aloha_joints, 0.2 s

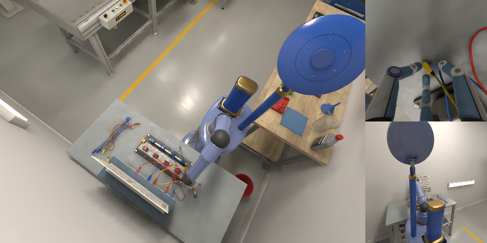R joints -5 37 -7 107 26 44 52, 490 60 32, -8 23 -97, 31 -92 -25, 24, tips 0 -18 147, 18 10 146, -18 11 147. Torso joints 559. Base. Camera 625 -59 1315, -35 -15 -92, -54 84 7
[-0.094, 0.645, -0.115, 1.874, 0.450, 0.762, 0.900, 0.17, 0.000, -0.018, 0.147, 0.018, 0.010, 0.146, -0.018, 0.011, 0.147, 0.559, 0.000, 0.000, 0.000]

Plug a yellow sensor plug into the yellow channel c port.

[-0.089, 0.670, -0.105, 1.877, 0.461, 0.731, 0.886, 0.11, 0.000, -0.012, 0.147, 0.014, 0.008, 0.146, -0.013, 0.008, 0.147, 0.559, 0.000, 0.000, 0.000]
